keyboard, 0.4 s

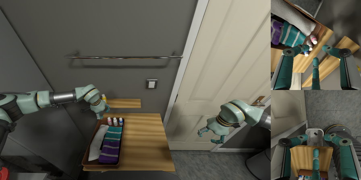R 423 526 283, 0 100 9, -51 8 -86, 51, tips 0 -34 147, 29 17 146, -29 17 147. L -235 511 439, 0 96 27, -86 -14 49, 42, tips 0 29 146, 25 -14 147, -25 -14 147. Base. Head 0 35. Camera 709, 0 58 82, 100 0 0

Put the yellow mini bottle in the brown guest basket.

L> a9 r47 w32 i1 x1
